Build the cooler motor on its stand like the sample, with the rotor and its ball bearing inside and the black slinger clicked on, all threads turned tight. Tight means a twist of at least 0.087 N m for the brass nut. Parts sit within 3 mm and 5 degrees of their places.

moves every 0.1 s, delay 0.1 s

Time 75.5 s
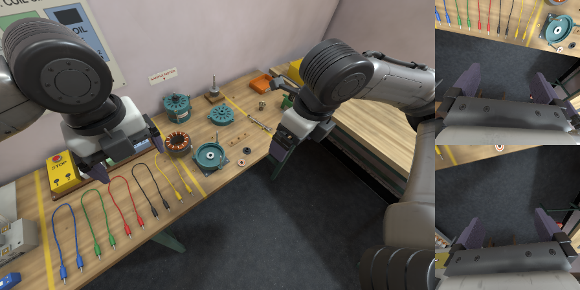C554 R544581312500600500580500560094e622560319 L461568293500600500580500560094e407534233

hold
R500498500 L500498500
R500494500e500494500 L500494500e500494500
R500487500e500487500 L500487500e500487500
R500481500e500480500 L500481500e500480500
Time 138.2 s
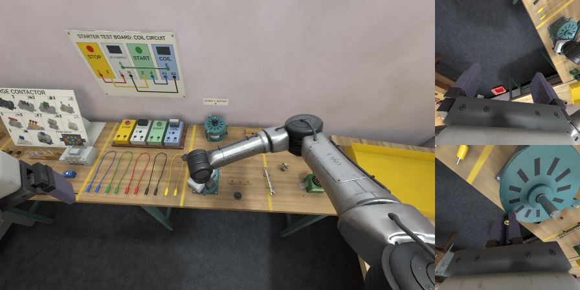C554 R487661317500600500562500578009e565598333 L429568269500600500580500560094e387540202

R499501500500555500500
R499501500500555500500
R499501501500555500500e502510496
R499501501500555500500
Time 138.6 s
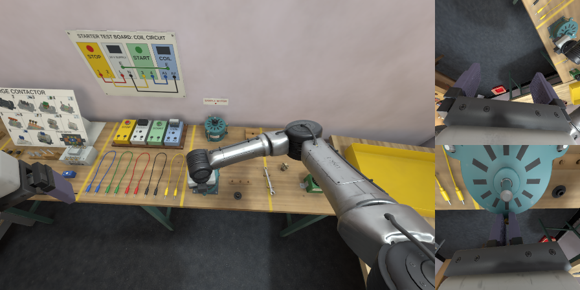C554 R487661317501600500600499503009e566603332 L429568269500600500580500560094e387540202

R499501501500556500500
R499501501500554500510
R499501501501547500508e501508496
R499501501501536500500
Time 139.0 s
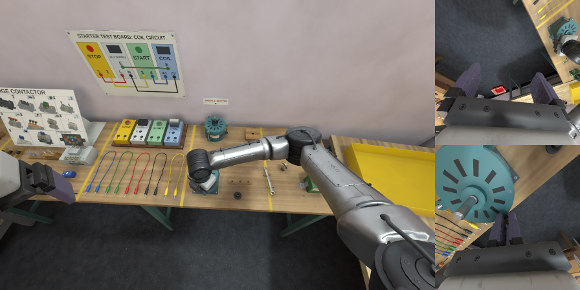C554 R487661317500600499574499432009e567607330 L429568269500600500580500560094e387540202

R499501501500521500500
hold
hold
hold
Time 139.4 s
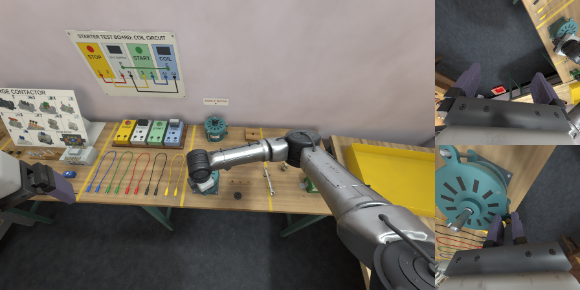C554 R486661318500600500554499416017e567609329 L429568269500600500580500560094e387540202

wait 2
R500499500500477500500
R500498500500454500500
R500498500500442500500e499487506
R501499500500442500500
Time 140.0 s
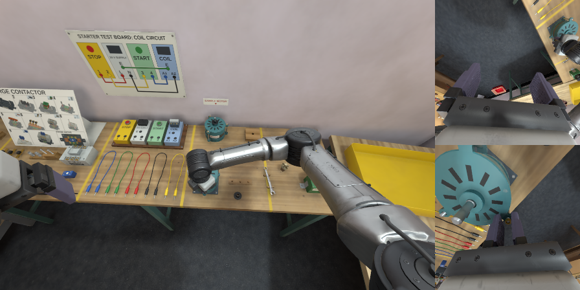C554 R486661318500600500570500429017e567608330 L429568269500600500580500560094e387540202

R501500500500442500500e498486506
R500500500500442500500
R500500500500441500500
R500500500500441500500
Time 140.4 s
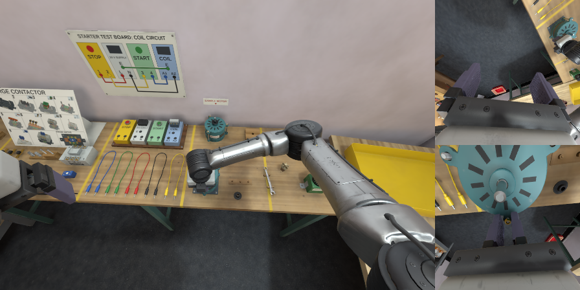C554 R487661318500600500599500513017e566602332 L429568269500600500580500560094e387540202

R500500500500441500500e497488504
R500500500500442500500
R499499500499441500500
R500500500499441500500e497488504
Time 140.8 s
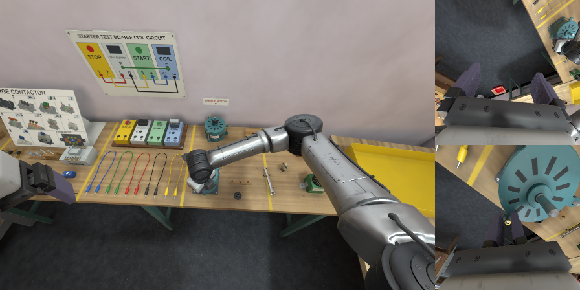C554 R487661318500600501557499582017e565598334 L429568269500600500580500560094e387540202

R500500500500441500500
R500500500500442500500
R500500500500442500500
R500500500500441500500e497488503
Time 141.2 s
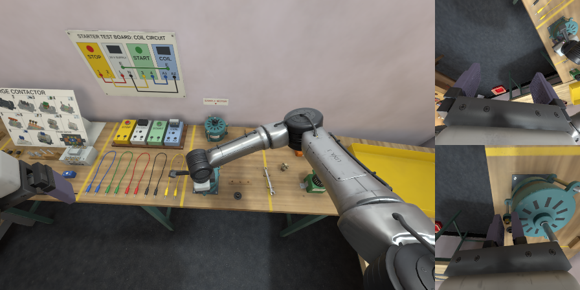C554 R487661318500600500478500597017e564593335 L429568269500600500580500560094e387540202

R500500500500441500500
R500499500500441500500
R500500500500442500500
R500500500500441501500e496489502
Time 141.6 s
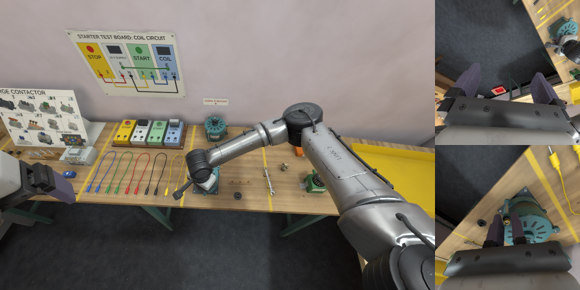C554 R487661318500600500413500549017e562589336 L429568269500600500580500560094e387540202

R500500500500441500500
R500499500500441500500
R500500500500442500500
R500500500500443500483
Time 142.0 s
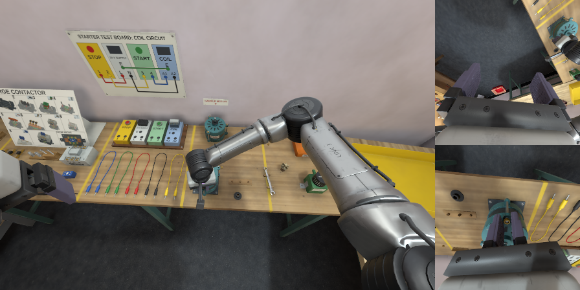C554 R487661318500600500402500478017e561586337 L429568269500600500580500560094e387540202

R500500500500450500500e495492501
R500500500500461500500
R500500500500478500500
hold
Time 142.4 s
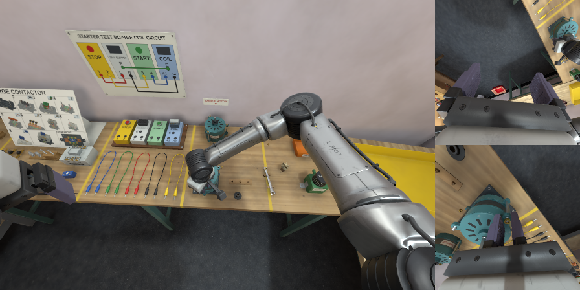C554 R486661318500600500448500415012e559582337 L429568269500600500580500560094e387540202

hold
hold
R500500500500523500500
R500500500500546500500
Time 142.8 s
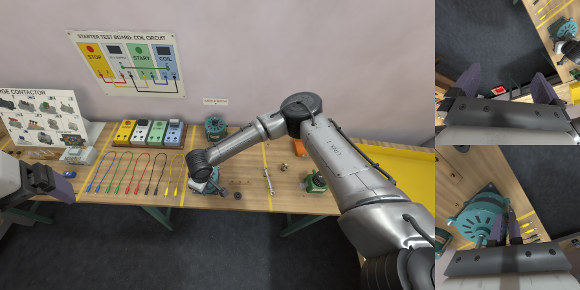C554 R487661318500600500454500411009e559582337 L429568269500600500580500560094e387540202

R500500499500558500500e504507499
R500500499500558500500
R500500499500558500500
R499500499500559500500
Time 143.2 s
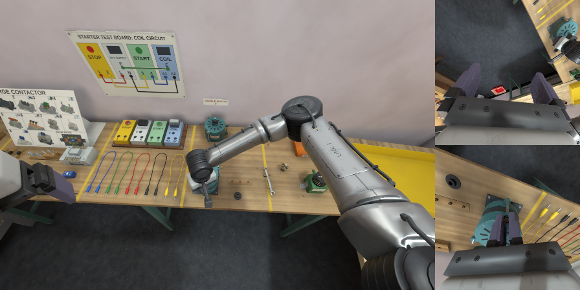C554 R487661318500600500411500455009e561585337 L429568269500600500580500560094e387540202

R499500499500559500500e503507499
R499500499500558500500
R499500499500558500500
R499500499500559501500
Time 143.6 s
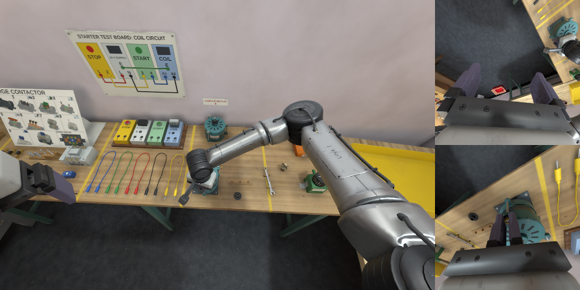C554 R487661318500600500410500544009e562589336 L429568269500600500580500560094e387540202

R498500499500559501500e503509498
R498500499500559500500
R498500500500558500500
R498500500500558500500
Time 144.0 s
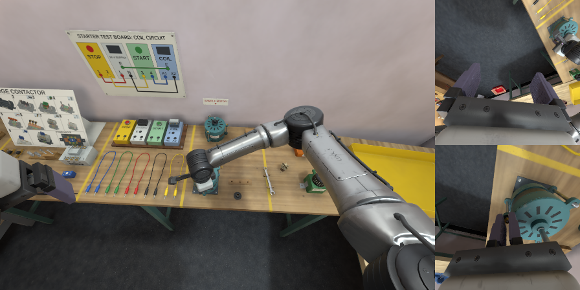C554 R487661318500600500463500593009e563593335 L429568269500600500580500560094e387540202

R498500500500559501500e503509497
R498500500500559501500
R498500501500559501500
R498500501500559500500
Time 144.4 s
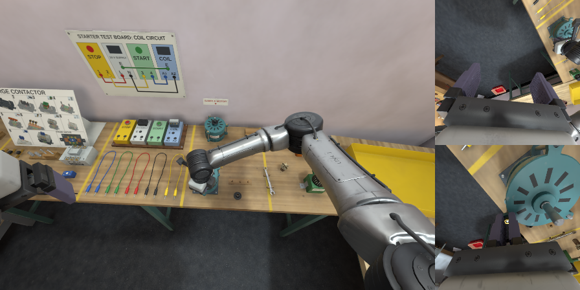C554 R487661317500600500552500585009e565597334 L429568269500600500580500560094e387540202

R498500501500559500500e502510497
R498500501500558500500
R498500501501558500500
R499500501501559500500
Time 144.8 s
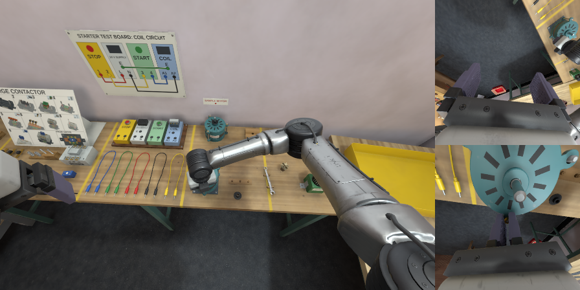C554 R487661317501600499598499519009e566602332 L429568269500600500580500560094e387540202

R499500501501559500500e502511495
R499500501500557500510
R499500501500549500508
R500500501500539500500
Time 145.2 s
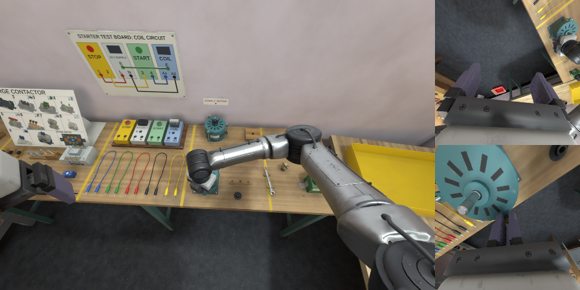C554 R487661317501600500580499441009e567607330 L429568269500600500580500560094e387540202

R500500501501522500500
hold
R500500500500501500500
hold
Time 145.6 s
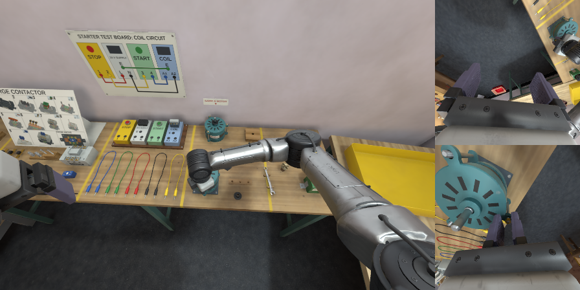C554 R487661318500600500554500416017e567610329 L429568269500600500580500560094e387540202

R500500500
hold
hold
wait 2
R500500500500477500500e499491504
